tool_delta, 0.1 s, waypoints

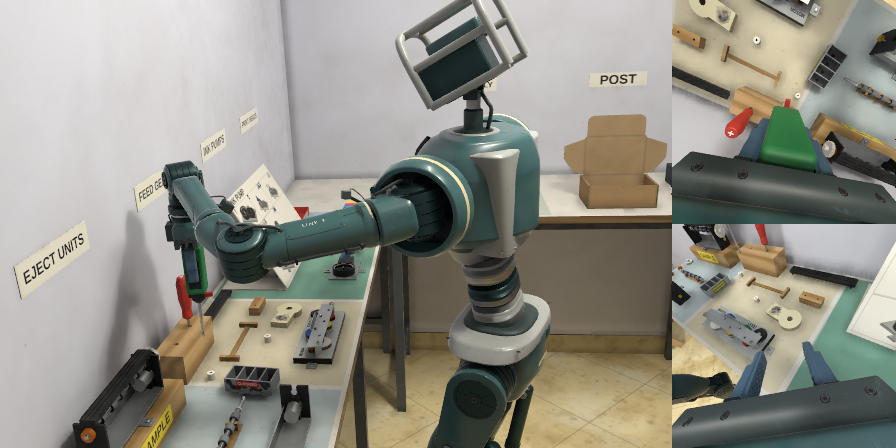R -34 647 1654, -63 64 -43, -56 0 83, 51. L -332 540 1323, 1 100 2, 6 2 -100, 42. Base. Camera 780, -2 32 95, 100 6 0

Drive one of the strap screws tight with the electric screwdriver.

R500500500500499500500 L573500502500501471490 B500500500
